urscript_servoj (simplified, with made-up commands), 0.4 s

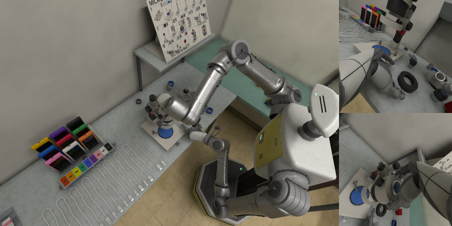R joints 121 23 -100 89 96 -100 109, 637 13 280, -16 -30 -94, 83 -56 4, 84, tips 11 2 134, 27 105 136, 7 99 135, -11 47 60. L joints 14 12 -61 123 -30 -72 118, 495 -86 49, 40 -77 -50, -89 -46 -1, 64, tips 10 4 134, 16 -106 135, 7 -47 80, -11 -44 71. Torso joints 684. Base. Camera 501 492 995, 13 -54 -83, -94 -34 7
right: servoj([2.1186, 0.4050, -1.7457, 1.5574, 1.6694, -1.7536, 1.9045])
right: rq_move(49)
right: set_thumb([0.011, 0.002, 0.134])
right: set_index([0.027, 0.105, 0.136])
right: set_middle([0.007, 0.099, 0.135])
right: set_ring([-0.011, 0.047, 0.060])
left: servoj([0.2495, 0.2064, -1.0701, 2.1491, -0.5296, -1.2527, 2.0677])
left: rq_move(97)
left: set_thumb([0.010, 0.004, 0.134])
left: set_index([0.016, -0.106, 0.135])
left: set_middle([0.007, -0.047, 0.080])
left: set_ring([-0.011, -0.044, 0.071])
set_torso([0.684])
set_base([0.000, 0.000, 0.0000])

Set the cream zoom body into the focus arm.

right: servoj([2.1132, 0.3956, -1.7470, 1.5512, 1.6673, -1.7514, 1.9190])
right: rq_move(85)
right: set_thumb([0.013, 0.035, 0.132])
right: set_index([0.025, 0.085, 0.137])
right: set_middle([0.007, 0.084, 0.133])
left: servoj([0.2479, 0.2079, -1.0706, 2.1482, -0.5304, -1.2493, 2.0690])
left: rq_move(98)
left: set_index([0.016, -0.106, 0.136])
left: set_ring([-0.011, -0.043, 0.071])
set_torso([0.685])
set_base([0.000, 0.000, 0.0002])
